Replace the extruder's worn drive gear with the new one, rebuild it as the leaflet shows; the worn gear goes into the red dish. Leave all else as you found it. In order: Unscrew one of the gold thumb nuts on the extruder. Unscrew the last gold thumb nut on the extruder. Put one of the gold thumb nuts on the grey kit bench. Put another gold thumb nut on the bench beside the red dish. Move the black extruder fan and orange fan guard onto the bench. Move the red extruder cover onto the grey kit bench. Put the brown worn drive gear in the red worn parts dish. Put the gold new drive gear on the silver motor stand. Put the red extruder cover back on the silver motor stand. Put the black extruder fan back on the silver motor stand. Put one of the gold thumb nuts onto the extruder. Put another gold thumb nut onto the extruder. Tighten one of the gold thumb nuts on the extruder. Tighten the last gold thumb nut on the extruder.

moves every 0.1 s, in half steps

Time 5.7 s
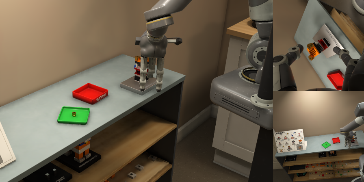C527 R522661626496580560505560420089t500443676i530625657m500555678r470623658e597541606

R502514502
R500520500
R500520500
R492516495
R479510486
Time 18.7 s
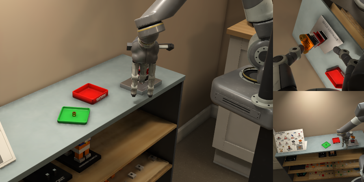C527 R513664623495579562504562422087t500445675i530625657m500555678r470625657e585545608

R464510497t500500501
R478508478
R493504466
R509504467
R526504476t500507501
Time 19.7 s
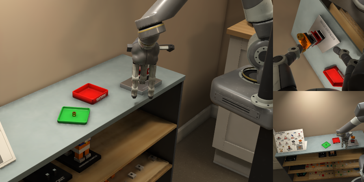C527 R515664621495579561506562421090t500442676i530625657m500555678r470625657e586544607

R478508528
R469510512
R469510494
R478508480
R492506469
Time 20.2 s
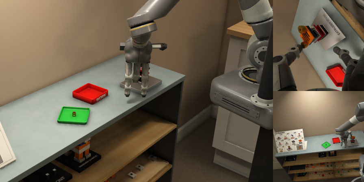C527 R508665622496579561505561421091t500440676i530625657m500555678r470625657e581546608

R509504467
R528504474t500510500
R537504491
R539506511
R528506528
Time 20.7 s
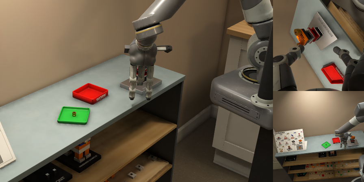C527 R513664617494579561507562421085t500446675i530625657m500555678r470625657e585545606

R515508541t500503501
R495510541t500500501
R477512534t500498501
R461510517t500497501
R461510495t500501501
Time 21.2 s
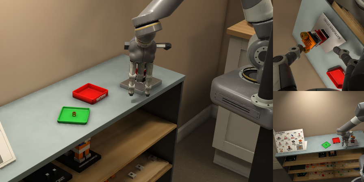C527 R511665624496579561504561421090t500441676i530625657m500555678r470625657e584545608

R476506476
R493504466
R511502467t500507500
R528502476
R538504493t500508500
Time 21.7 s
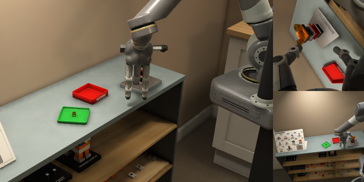C527 R510665617495579561506561421091t500441676i530625657m500555678r470625657e582546607

R537506511t500507500
R526506528
R511506539
R495508541t500499501
R477510534t500497501
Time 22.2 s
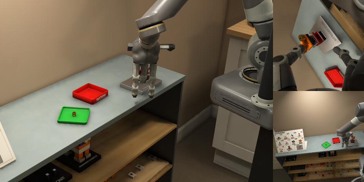C527 R515664622496579562505562422084t500447675i530625657m500555678r470625657e586544607

R463510515t500497501
R463508493
R478504476
R493502466
R502496472t500506500
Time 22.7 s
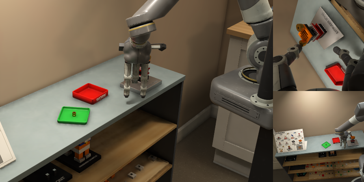C527 R508665620496580560506561421093t500439676i530625657m500555678r470625657e581547608

R505488486t500507500
R505482512t500506500
R507480536t500502500
R507486536t500499500
Rt500498500
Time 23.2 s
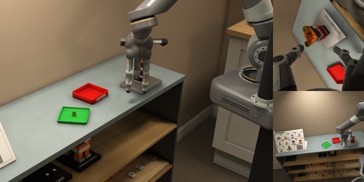C527 R509661624496580560506560420087t500445676i530625657m500555678r470625657e586545608

R500500502t500498500
hold
hold
R502504500
R500508500
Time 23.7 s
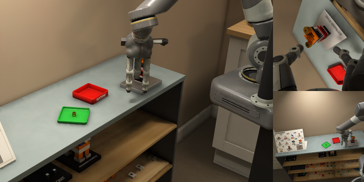C527 R510662624496580560506560420089t500443676i530625657m500555678r470625657e586545608

R500514500
R500518500
R497516490
R490512477
R496508470
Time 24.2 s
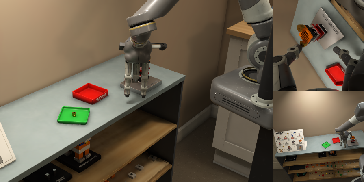C527 R508665621496580560505560421094t500438676i530625657m500555678r470625657e582546608

R510506469t500504500
R526504478t500506500
R538504493t500507500
R535504511t500507500
R526506526t500507500
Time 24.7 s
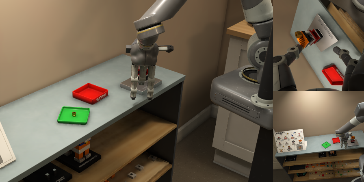C527 R515665618495579561506561421091t500441675i530625657m500555678r470625657e585545606

R509506533t500507501
R491506535
R474506526
R465506509
R467504489
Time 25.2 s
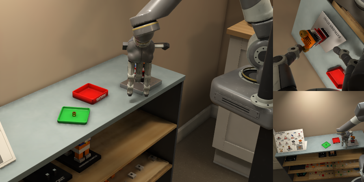C527 R510665624496579561505561421092t500440676i530625657m500555678r470625657e584545608

R476502474t500508500
R493502466e486506501
R511502465t500509500
R528504478t500509500
R538504493t500508500
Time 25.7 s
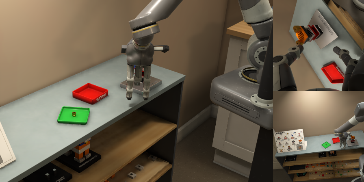C527 R511665617495579561506561421088t500444676i530625657m500555678r470625657e582546607

R535504513
R526506530
R516502529t500503501
R508494519t500500501
R485486517t500499501
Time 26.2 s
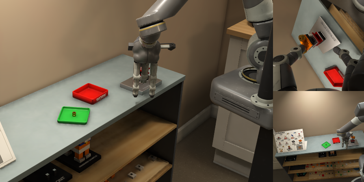C527 R516663621495579561506561421083t500448676i530625657m500555678r470625657e588544607

R460482521t500497501
R459488517t500496500
R481494508t500496500
Rt500496500
Rt500497500
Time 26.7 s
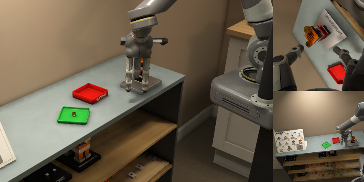C527 R509661624496580560505560420088t500444676i530625657m500555678r470625657e585545609

hold
R500498500
R500494500
R500486500
R502480502
R502474502498500500500t500508500m500491500
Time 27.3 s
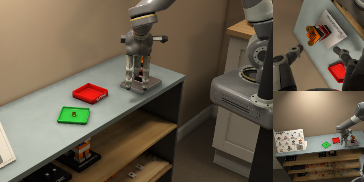C527 R509658624496580560506560420089t500443676i530625657m500555678r470625657e587544608

R500470504494502498500t500511500m500488500
R500474506488502499500t500511500m500488500
R501480510484502499500t500511500m500488500
R503484512480504500500t500512500m500488500
R501486514478504500500t500512500m500487500
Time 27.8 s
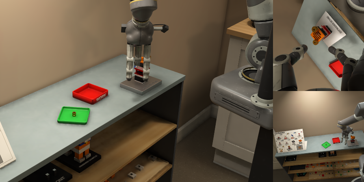C527 R510652625497587549504550413058t500457676i530625657m500538679r470625657e595541609

R501486514478502498500t500513499m500487499
R501486514478502498500t500513499m500489499
R501486514476504500500t500506500m500494500
R503486514476504500500t500505500m500496500
R503486514478502500500t500501500m500499500
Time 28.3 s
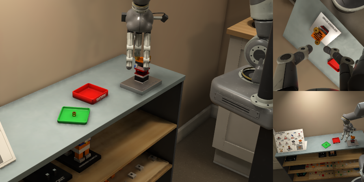C527 R510648629500596529502529404030t500471676i530625657m500525678r470625657e600540610

R501486514478502500500t500509497i500497503m500488496r500497503
R501486514476504500500t500503500i500501500m500499500r500501500
R503488514476504500500t500507498i500497502m500490497r500497502
R503488514480502500500t500498501i500501499m500504502r500501499
R503490512482502499500t500499501i500502498m500504502r500502498
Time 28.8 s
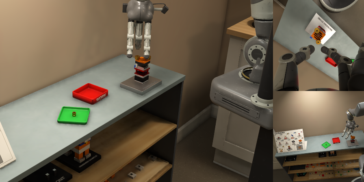C527 R511644632500600508500508400016t500477675i530621661m500517676r470620661e602540613

R501496510484504501500m500506502
R501500508486502501500
R500508506488502501500
R500518504
R502522502496500498500
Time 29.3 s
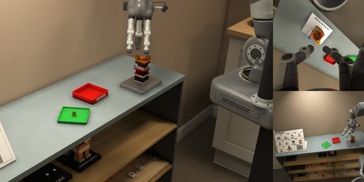C527 R511646634500600497498497400024t500475676i530623659m500523678r470622659e601540616

R502520500
R500516502
R500510500
R500506500
hold
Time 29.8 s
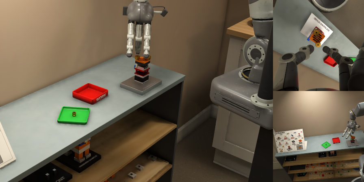C527 R511650634500600495498495400024t500475676i530623659m500523678r470622659e599541617

hold
R500500500
R500506500
R500516500
R500526500
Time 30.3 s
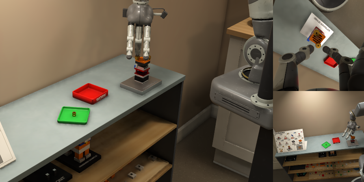C527 R511652634500600495498495400024t500475676i530623659m500523678r470622659e599541618

R500530500
R500524500500500502500
R500516500
hold
hold
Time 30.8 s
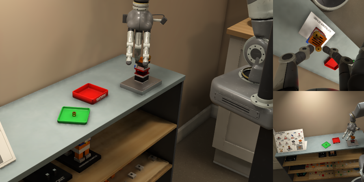C527 R511657634500600495498495400024t500475676i530623659m500523678r470622659e597542619

hold
Rt500505500i500502498m500495500r500502498
hold
Rt500505500m500495500
Rt500501499m500498499
Rt500503498i500501499m500494497r500501499
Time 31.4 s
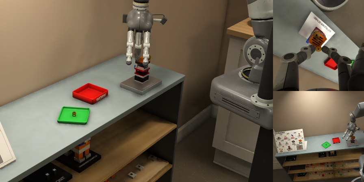C527 R511657634500600495498495400017t500478676i530622660m500519678r470621660e597542619

Rt500506498i500497502m500489496r500497502
Rt500507498i500493506m500489496r500493505
Rt500507498i500492506r500493506
Ri500494504r500495503
Ri500495503r500498501
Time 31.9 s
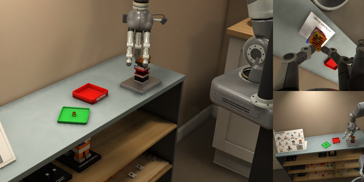C527 R511657634500600495498495400015t500479675i530611668m500518677r470611669e597542619

Ri500494504r500497502
Ri500493504r500493504
R500498500
R500496500i500495502r500496502
Ri500495502r500496502
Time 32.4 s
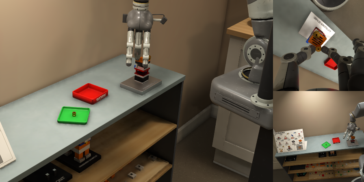C527 R511657634500600495498495400015t500479675i530602673m500518677r470603673e597542619

R500496502i500495503r500495502
Ri500494503
R500494500r500496502
R500488500i500498501r500496502
R500478500i500498500
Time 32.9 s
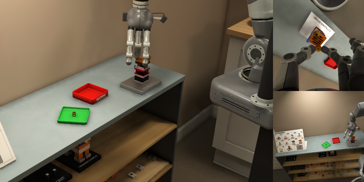C527 R511655634499600496498496400015t500479675i530596676m500518677r470597676e598542619

R498470502
R494476506502502500500
R489494513502506498500
R481516520500510498500
R476536524502512500500
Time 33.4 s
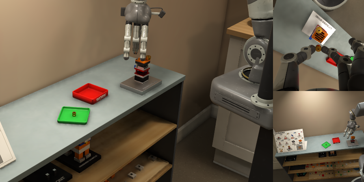C527 R508652636500600496494496400015t500479675i530594676m500518677r470595676e596542620

R472550526502514500500
R470554528502516502500
R470556532504516502500
R470556530504514500500
R472554526502512502500
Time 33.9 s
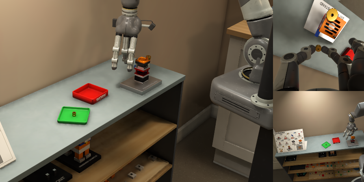C527 R500667645500600499480499402015t500479675i530594676m500518677r470595676e584549629

R478550524502512502500
R485544517502508502500
R491542509502504502500
R496540504
R500538502
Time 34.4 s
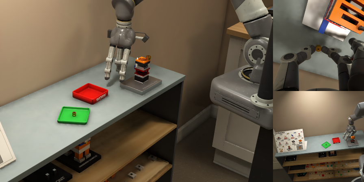C527 R496680649500600500473500404015t500479675i530594676m500518677r470595676e576555633

R500534502500500500500
R500524500
R500514500
hold
hold
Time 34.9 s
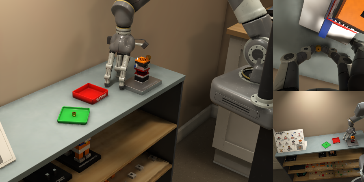C527 R496686649500600500473500404015t500479675i530595675m500518677r470595676e573557635

Rt500505498i500499501m500492497
Rt500502499i500500501m500497499
Rt500499500i500499500m500501500
Rt500498500i500499500m500502500
Rt500497500i500500499m500502500
R500500502i500499500
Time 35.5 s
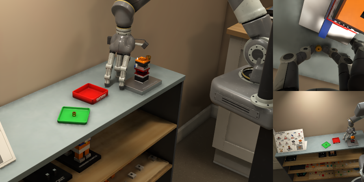C527 R496686649500600500473500404019t500478675i530596675m500521678r470595676e573557635

Rt500497500i500501499m500501500r500502499
Ri500501500
Ri500501500m500501500
hold
R500496500
R500480500
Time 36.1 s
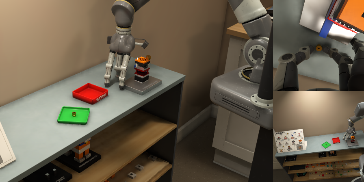C527 R496685649500600500473500404023t500475675i530598674m500522678r470596676e574557635

R502462498i500506497r500507497
R506440496i500514492r500516491
R511422493500498500500i500516490m500501500r500521487
R529412486498492500500i500515491r500518487
R548412474498486500500i500511493r500513490
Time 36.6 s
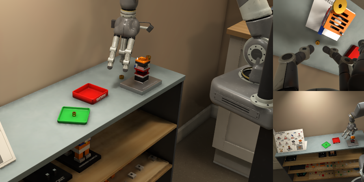C527 R501665647499600500477499403024t500475675i530616664m500523678r470618662e584549629

R564414467496482500500i500508494
R571418462496480498500i500506495r500504496
R567426465496480498500i500505496r500502498
R560440467496482498500
R546468474496486496500i500501499
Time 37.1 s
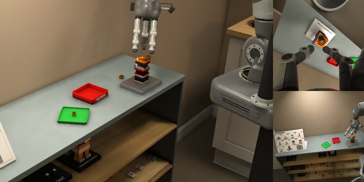C527 R518646637498600497495497400024t500475675i530625657m500523678r470624657e605539613

R535498481498490496500
R517520491
R506526498i500503497
R500518500
R500506500
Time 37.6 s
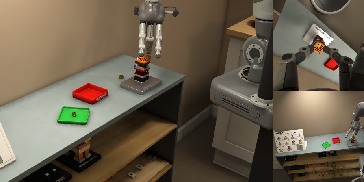C527 R521650635500600496498496400024t500475675i530622660m500523678r470625657e607539612

hold
hold
R500508500
R500518500
R500526500
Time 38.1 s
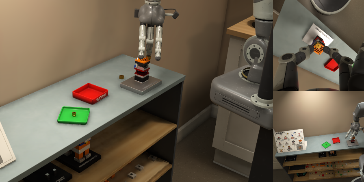C527 R522652635500600496498496400024t500475675i530622660m500523678r470625657e607539612

R500528500
R500524500
R500516500
R500508500
hold
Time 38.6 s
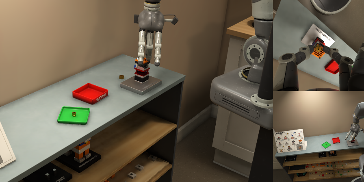C527 R521657635500600496498496400024t500475675i530622660m500523678r470625657e604539614

hold
Rt500503500i500503497m500496500
hold
Rt500503500m500496500
Rt500503501i500503497m500496500
Rt500503501
Rt500501500m500497499
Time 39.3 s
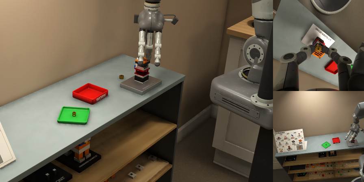C527 R521657635500600496498496400017t500478676i530621660m500519678r470625657e604539614

Rt500503498i500501499m500493497r500496504
Rt500506497i500497502m500489495r500493506
Ri500493505r500493506
Rt500507498i500493505m500489497r500492506
Ri500496503m500490497r500492506
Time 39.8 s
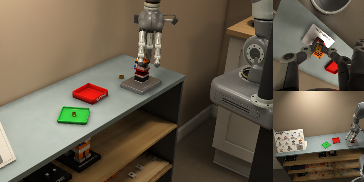C527 R521657635500600496498496400015t500479675i530610669m500517677r470617663e604539614

Ri500499500r500492506
Ri500501499r500492505
Rr500492505
Ri500503498r500492505
R500498502r500492504
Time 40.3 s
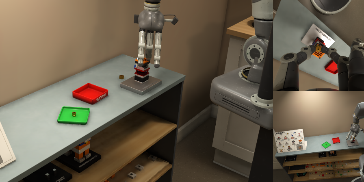C527 R521657635500600496498496400014t500479675i530604673m500517678r470605671e604539614

R500496502
R500496500
R500496500m500489496r500495502
hold
R500496500
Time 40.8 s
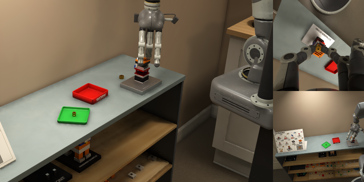C527 R521656635500600496498496400014t500479675i530604673m500517678r470596675e605539614

R500490500
R500484500
R500474498
R498468494
R489478483
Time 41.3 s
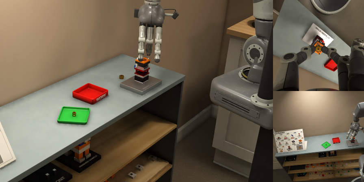C527 R521651635500600496498496400014t500479675i530604673m500517678r470595676e607539612

R480496472
R473516460
R468528452502498500500
R466534451
R466536449502500502500
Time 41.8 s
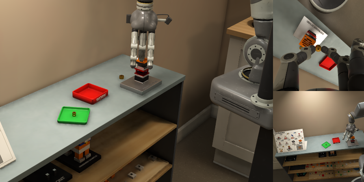C527 R514655624500600497499497400014t500479675i530604673m500517678r470595676e600540615

R466536449502500502500
R466534449
R468536452502500500500
R470538456
R475538464
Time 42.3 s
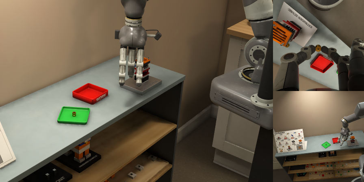C527 R504666610501600499498499400014t500479675i530604673m500517678r470595676e588545618

R482538473500500502500
R488540481
R493540489
R496538494
R498538496
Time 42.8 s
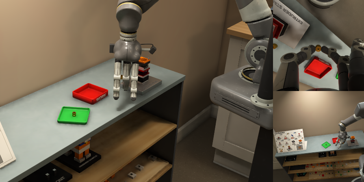C527 R501677605501600500498500400014t500479675i530604673m500517678r470595676e579549619

R500538498
R500536500
R500528500
R502518500
R502508500
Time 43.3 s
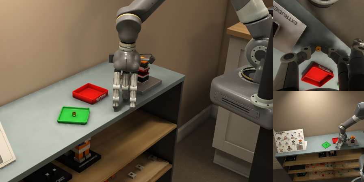C527 R501686605500600499498499400014t500479675i530604673m500517678r470595676e574552621

hold
hold
Rt500503499i500502499m500495499
Rt500499500i500501500m500499500
Rt500498500m500501500
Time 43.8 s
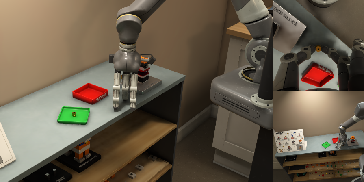C527 R501686605500600499498499400016t500479676i530605672m500518678r470595676e574552621

Rt500497500m500502499
R500500502502500500500t500497500m500503499
Ri500502499m500503500r500502499
Rt500498500
hold
Ri500506496m500501500r500509496
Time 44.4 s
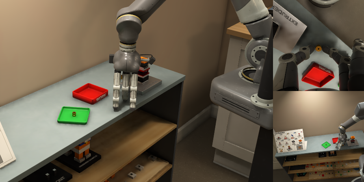C527 R501686605500600500498500400023t500475676i530606672m500522678r470597675e574552620

Ri500510493r500518490
R500492498i500513491m500501500r500519488
R500476500i500511491r500516489
R502456502i500509492r500512491
R504436506500504500500i500508493r500508494
